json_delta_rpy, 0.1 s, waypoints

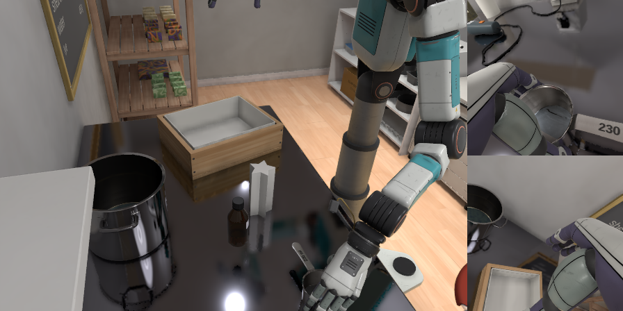R 448 58 509, 0 0 -100, 100 0 0, 93, tips 15 -10 122, 21 103 119, 4 105 123, -13 105 119, -28 101 98. L 315 561 29, 26 -18 -95, -57 -82 0, 78, tips 15 -1 123, 23 -99 121, 4 -88 123, -12 -84 120, -28 -85 106. Camera 546 1017 718, -8 -82 -57, -100 10 0

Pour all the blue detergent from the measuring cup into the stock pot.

{"right": {"position": {"x": 0.0, "y": 0.4, "z": -0.1}}, "left": {"position": {"x": 0.0, "y": 0.0, "z": 2.0}, "rotation": {"roll": 0.0, "pitch": 0.1, "yaw": -0.6}, "grip": 1.00, "thumb": {"thumb_x": -0.2, "thumb_y": 7.2, "thumb_z": -0.7}, "index": {"index_x": -1.4, "index_y": -5.1, "index_z": -1.7}, "middle": {"middle_x": -0.1, "middle_y": -12.4, "middle_z": 0.1}, "ring": {"ring_x": -0.1, "ring_y": -14.9, "ring_z": 0.1}, "little": {"little_x": -0.5, "little_y": -13.3, "little_z": -5.0}}}
